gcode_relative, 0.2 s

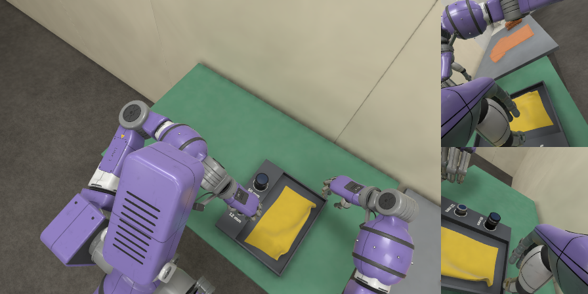R 578 -291 173, 0 0 -100, 28 96 0, 25, tips 15 27 125, 21 66 126, 4 67 125, -13 66 121. L 372 -97 172, 0 0 -100, -27 96 0, 24, tips 15 -27 124, 21 -66 125, 4 -67 125, -13 -66 121. Base. Camera 164 -185 1041, 36 29 -89, 61 -79 -1

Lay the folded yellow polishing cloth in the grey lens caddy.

T1 G91 G1 X0.2 Y-7.9 Z8.1 A0.0 B0.1 C-4.4 S25.1
T2 G91 G1 X0.4 Y44.2 Z8.5 A0.1 B-0.3 C4.4 S24.6
